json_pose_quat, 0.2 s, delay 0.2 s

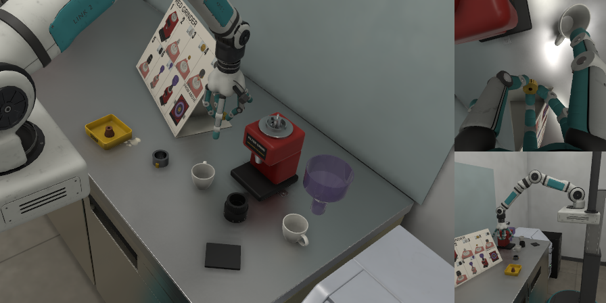R 670 166 155, 0 1 -100, -41 91 1, 19, tips 0 -17 146, 93 -30 144, 10 15 146, -10 14 147, -100 -33 140. Base. Camera -45 -662 975, 50 56 -66, 79 -60 9
{"arm": {"position": [0.670, 0.166, 0.155], "rotation": [0.001, -0.210, 0.978, 0.003], "gripper": 0.019, "thumb": [0.000, -0.017, 0.146], "index": [0.093, -0.030, 0.144], "middle": [0.010, 0.015, 0.146], "ring": [-0.010, 0.014, 0.147], "little": [-0.100, -0.033, 0.140]}, "base": [0.000, 0.000, 0.000]}

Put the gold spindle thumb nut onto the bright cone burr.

{"arm": {"position": [0.687, 0.121, 0.223], "rotation": [-0.001, -0.357, 0.934, -0.001], "gripper": 0.004, "thumb": [0.000, -0.001, 0.137], "index": [0.091, -0.029, 0.145], "middle": [0.002, 0.003, 0.139], "ring": [-0.002, 0.000, 0.138], "little": [-0.100, -0.032, 0.141]}}
